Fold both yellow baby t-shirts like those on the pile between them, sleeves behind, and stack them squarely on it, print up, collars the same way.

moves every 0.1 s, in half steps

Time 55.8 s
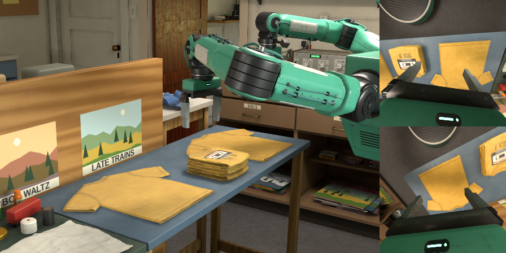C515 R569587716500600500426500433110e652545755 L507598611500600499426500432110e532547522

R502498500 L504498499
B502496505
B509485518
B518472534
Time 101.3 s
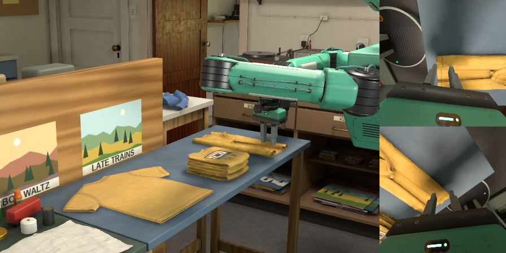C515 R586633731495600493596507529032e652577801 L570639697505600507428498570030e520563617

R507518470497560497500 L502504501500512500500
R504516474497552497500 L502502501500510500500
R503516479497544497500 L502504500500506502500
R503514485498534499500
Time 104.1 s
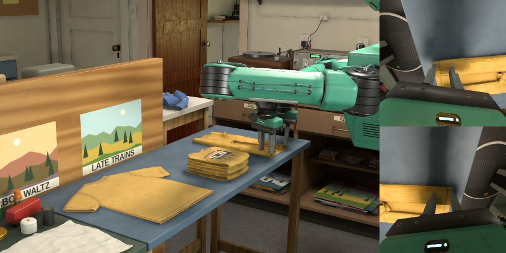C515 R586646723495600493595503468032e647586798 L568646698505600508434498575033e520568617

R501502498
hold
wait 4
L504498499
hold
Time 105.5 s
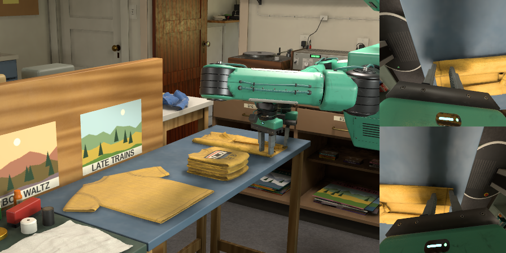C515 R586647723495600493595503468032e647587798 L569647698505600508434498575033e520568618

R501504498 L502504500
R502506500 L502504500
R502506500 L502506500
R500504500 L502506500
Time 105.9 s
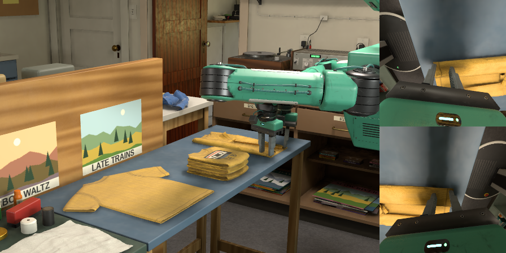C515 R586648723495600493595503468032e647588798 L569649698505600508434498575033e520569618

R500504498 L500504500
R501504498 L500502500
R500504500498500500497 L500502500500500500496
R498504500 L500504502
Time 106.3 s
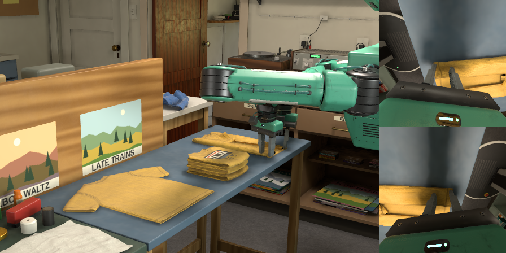C515 R586649723495600493595502468030e647588798 L569649698505600508434498575032e520570618

R498504500500500500494 L499504502500500500491
R496504501 L497502503
R496504501500500500497 L497502503500500500497
R496504501 L497504505
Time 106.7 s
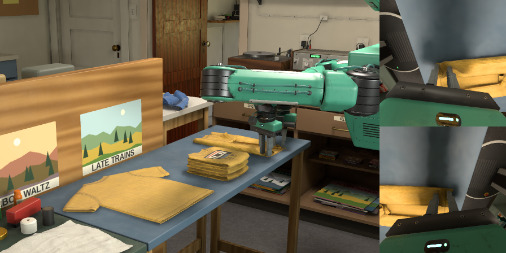C515 R585649723495600492595502468022e647588797 L568650699505600507434498575021e520570619

R496504501500500500495 L499504504500500500496
R494504501 L499504502
R497504503502500500496 L497504503500500502495
R497506503 L497504505
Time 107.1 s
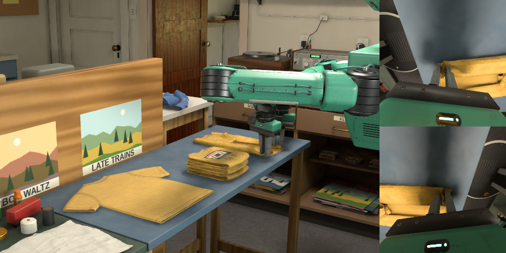C515 R584649723496600493595502468014e646588797 L567650699505600507435498576013e520570619

R496504501500502502495 L497504505500500500496
R497504503
R497506503500500500497 L497504503500500500497
R497504503 L497504505
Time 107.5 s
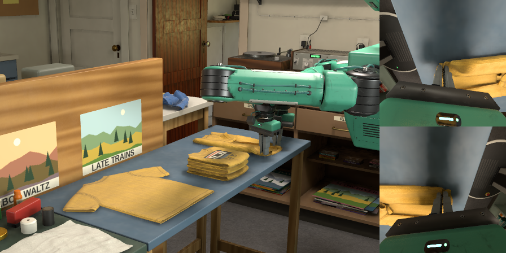C515 R583649724495600493595502467005e646588797 L567650700505600507435498576005e520570619

R496504501
R496506501 L499504502
L499506502
R499504502
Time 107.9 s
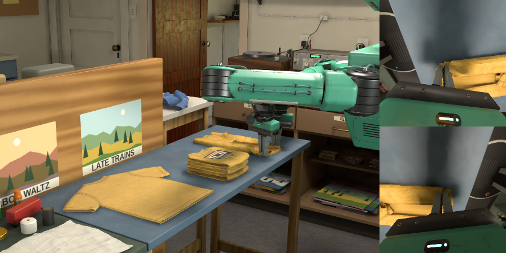C515 R582649724495600493595502467005e645588797 L566650701505600507435498576005e520570620

L500504500
hold
hold
R500494502500502500500 L498494500502498500500
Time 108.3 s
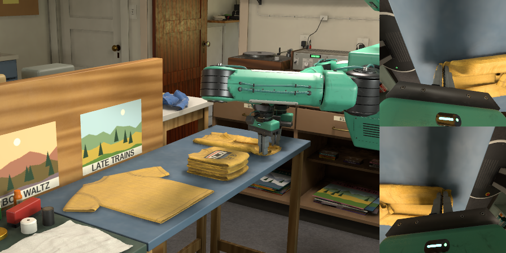C515 R582649724495600493594502467005e645588797 L566650701505600507434498575004e520570620

R499484502 L497484503502496500500
R495476503500502500500 L497476503500496498495
R493470504498504500500 L495470503
R491466506498504499500 L491466506500498500500
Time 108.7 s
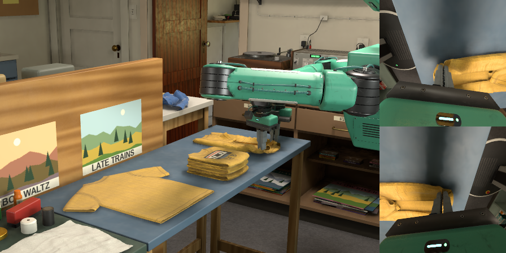C515 R580644725495600492594501465004e645586797 L565644702506600507433499574002e520568619

R490464509498504499500 L489466507500496498500
R486464509498504499500 L486464509500496498500
R482462512498504499500 L482462512500496498500
R478462513498504499500 L478462513500496498500
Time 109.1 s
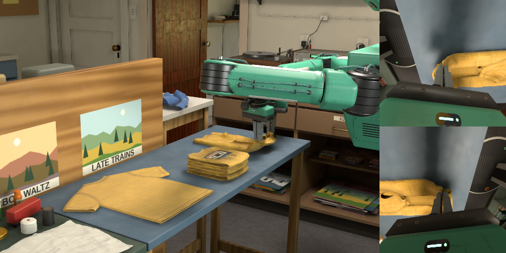C515 R577636728497599490593499462004e645583797 L561637704507599507430500572002e520565618

R475462516498504499500 L475462516499494496500
R472462519498504499500 L472462519499494496500e503480503
R468464522498504500500 L468464522501494498500
R465466525498506500500 L465466525500496498500
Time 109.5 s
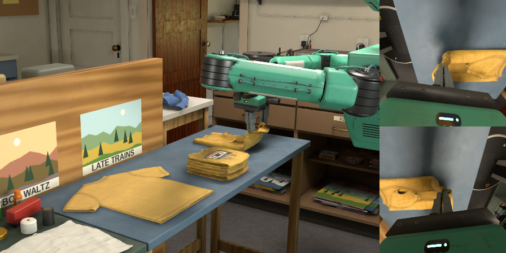C515 R570628732497599488591498459004e643579797 L554629709510599508427502569002e521561618

R461468527498506499500 L463468525500496498500
R459474528498506499500 L459472528500494498500
R455476529498506499500 L456476531499494496500
R456480531498504499500 L456480531499494496500
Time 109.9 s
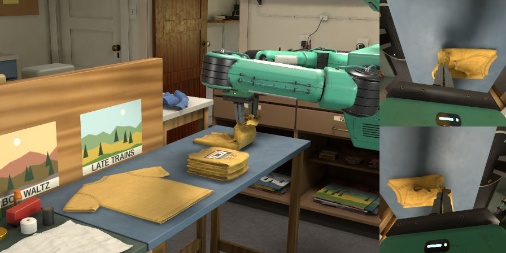C515 R560622739498599486589495455004e640577795 L544623715512599507425505566002e521560621

R454486531498504499500 L454486531500494498500
R452492534498506499500 L454492531500494498500e505502530
R452494532498506499500 L454494533500494498500e505504532
R454500531498506499500 L454500533501494498500e505510532
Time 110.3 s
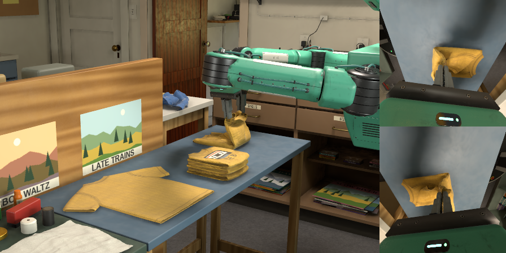C515 R549621746499599484587493452004e635575792 L533622722514599507422507563002e522560626

R457506528498506499500 L458506530501496498500e506512534
R459512528 L457512528500496498500e507512531
R461514527500506500500 L461514527499494496500
R463520527498506499500 L463518525499494496500
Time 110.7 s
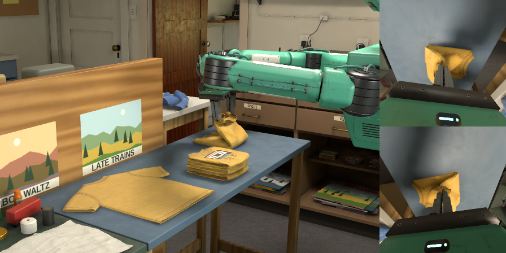C515 R541624752500598483586491449004e630577788 L525624728516598507421509560002e523563632

R466522522498506499500 L466520522500494498500
R472524519 L472526519500494498500
R473526518498504500500 L475526518500496498500
R477528516498506499500 L477528518500496498500
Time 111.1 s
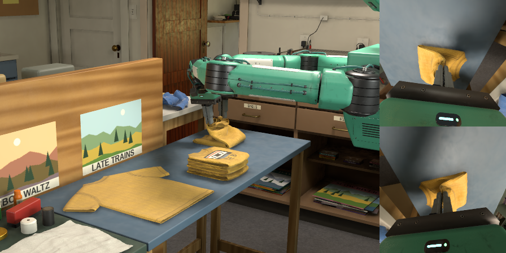C515 R534630758501598480583489446004e625579785 L517631733519598507418511557002e525568638

R480528513 L481528515500496498500
R484528510500504500500 L484528512500496498500
R488528509498504499500 L488528509500496498500
R491526506498504499500 L491526506500496500500
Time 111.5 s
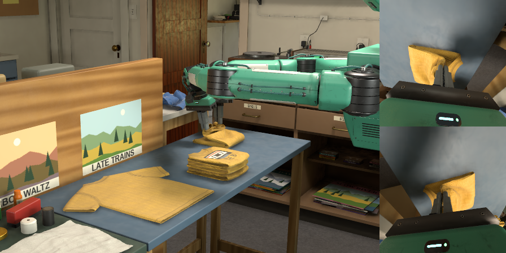C515 R530637760502598479581486444004e622582781 L514637736520598507417513554002e526572642

R493524506 L493524504500496500500e506512517
R497522503500504500500 L497522503500496498500
R498518500 L499518502
R500510500 L500510500
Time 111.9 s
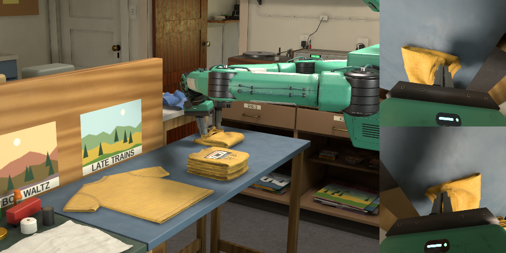C515 R529642761501598478580486442004e621585780 L513643736521598507416514552002e527575644

R500502500500500500500 L500502500
R502498500
hold
hold
L500496498
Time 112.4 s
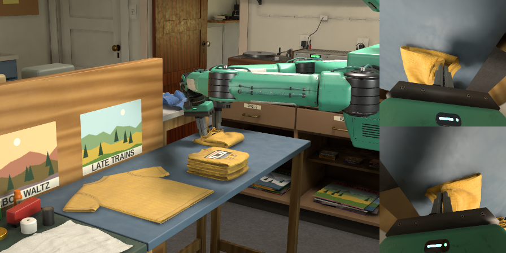C515 R529642761501598478580486442004e621585780 L512643736521598507416514552002e527575645

R501496498500500500508 L496494499500500500510
R501494498500500502500 L496492501500500502500
R502492500503500505513 L498492500503500505513
R504492499507498511500 L500492498506502509500
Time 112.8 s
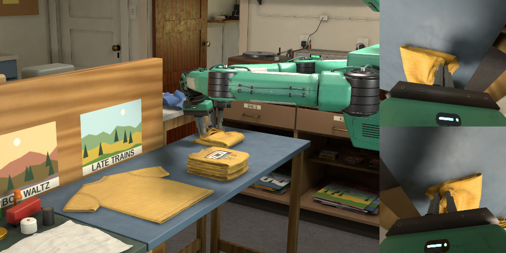C515 R529641761499598480581489442017e621585781 L511642737518598509416511553002e527574644

R505492497509496512516 L501490498509504512531
R505492497509496512500 L507490496509504512500
R505492497507496511513 L509492494507504511519
R507496496504498507500 L509496494506502507500
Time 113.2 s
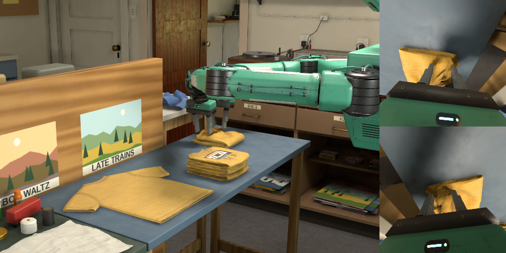C515 R530640760491598485583499444046e625584784 L512640736510599514417501556046e525572639

R509498494501500504510 L509498494502500501510
R509498494500500500500 L511498493500500500500
R509498496 L511498493
hold
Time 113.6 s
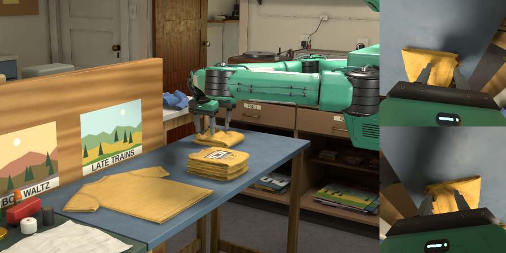C515 R531640759490598486583500444056e627584786 L514640735510598514417500556056e524572637

L503498497
hold
R501498498
L500498500
R497498503500500502500 L496498501500500502500
R491498506503500503500 L493498504
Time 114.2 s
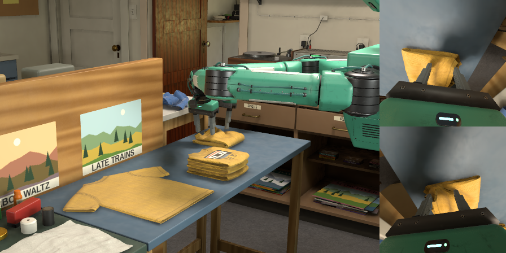C515 R531640759490598486583500444056e627584786 L514640735509599514417500556056e524572637

R488496509503498503500 L491496506503500503500
R488496509503498503500 L491494506503500503500
R488496509503500503500 L491492504503500503500e502496510
R490496509503502503500 L491492504503500503500e503494505
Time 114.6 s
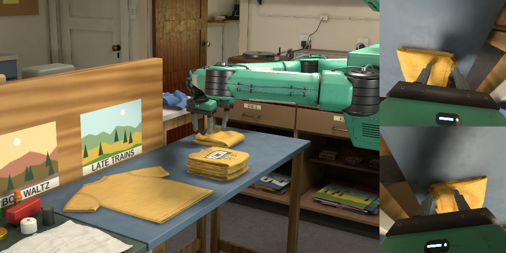C515 R528640761488598487583503445056e626583785 L512640736508598516417497556056e525571638

R491496506e490498492 L492492502503500503500
R493496504500500502500 L495490497
R493484504 L494478493500498502500
R497482503502500500500 L496474484498494500496
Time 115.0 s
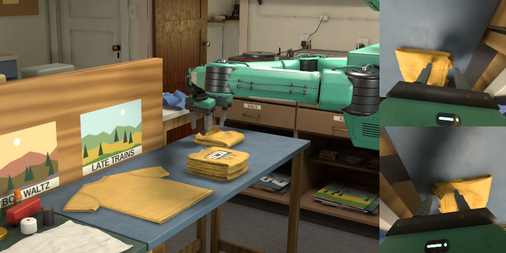C515 R526639763486598488583505444056e625582784 L509637736505598517417495555056e525569637

R497468503504500499500 L495464477498488499500
R496462501504500499500 L491456471498484499497
R498462500504500499500 L490452467496480501500
R502468500503500497500 L496456464494476499497
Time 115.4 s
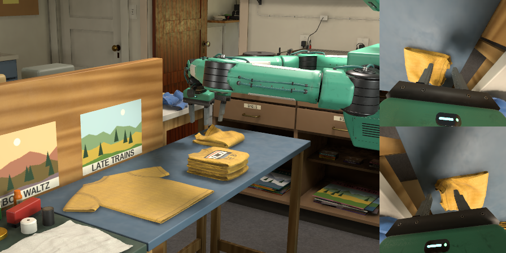C515 R525632764487599490583505444056e623578783 L508630732505599516412497547049e523564632

R506476492503500497500 L504460456493470497500
R512482483505500497497 L516464447493464497495
R520484471506500499497 L530464436493456497500e494466448
R526486463506500499500 L543464427493448496495e495464444
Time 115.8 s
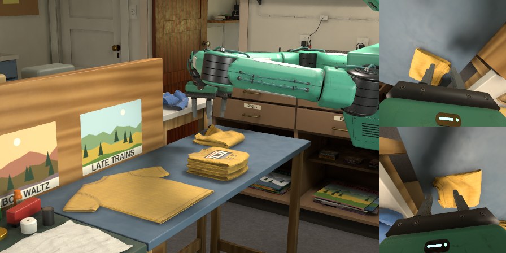C515 R526628761489599494583505444053e623575783 L510622722503599512403500524041e522558622

R531488456506500499500 L551464420492444494500e498466437
R532488452505502497500 L557468417490442494496
R534490451505502497500 L559472417491444496500
R532492452506500499497 L560476421491446496500
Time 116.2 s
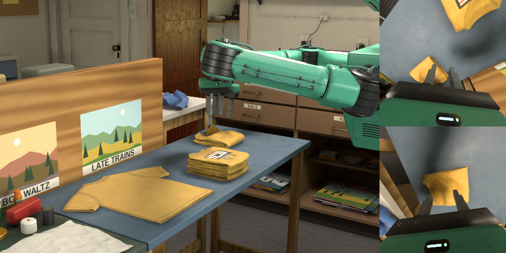C515 R532625751491600498583507444053e625573784 L521614705502600507402503482032e522551607

R529494458506500501500 L556482430493450497500e505480450
R526496463 L552488439494456499496e507478457
R523500468504500499500 L546490448496462499500
R519502475504500499500 L539492456498468499500
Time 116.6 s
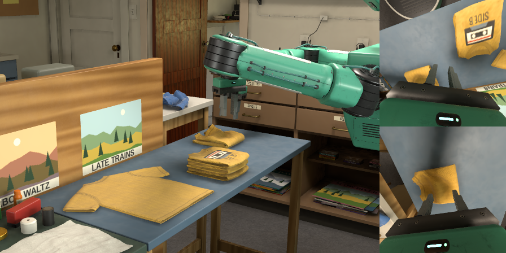C515 R538625743490600502582509444050e625572785 L533611690501600503414503449028e523546596

R515502478504500501500 L534496461498472499500
R515504478504500501497 L533496464496474501500
R516506480503500503500 L529496467496476501500
R514506482503500503500 L528496471498478500497
